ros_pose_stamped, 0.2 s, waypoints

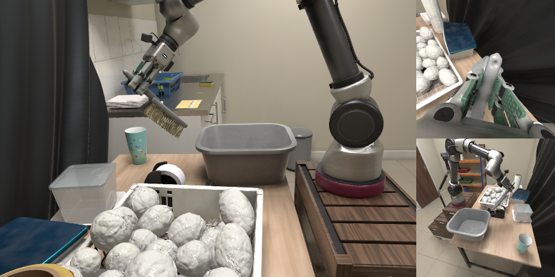R 877 -161 386, 57 44 -70, 61 -79 0, 21. Camera 552 747 527, 12 -94 -33, -99 -11 -5
pose: {position: {x: 0.8769, y: -0.1615, z: 0.3855}, orientation: {x: -0.872, y: -0.299, z: -0.367, w: 0.124}}
gripper: {position: 0.0208}

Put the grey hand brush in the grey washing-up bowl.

pose: {position: {x: 0.8353, y: -0.1846, z: 0.3656}, orientation: {x: -0.897, y: -0.307, z: -0.301, w: 0.103}}
gripper: {position: 0.0000}
